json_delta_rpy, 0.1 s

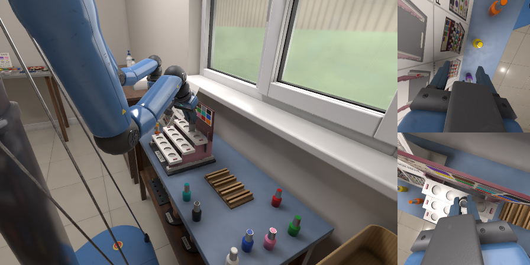R 474 110 184, 43 25 -87, 50 -87 0, 17. L 448 493 132, 0 -14 -99, -100 0 0, 64. Base. Camera 112 -607 535, 43 78 -46, 88 -47 3

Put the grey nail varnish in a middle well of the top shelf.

{"right": {"position": {"x": -0.4, "y": -0.1, "z": -5.7}, "grip": 0.00}}
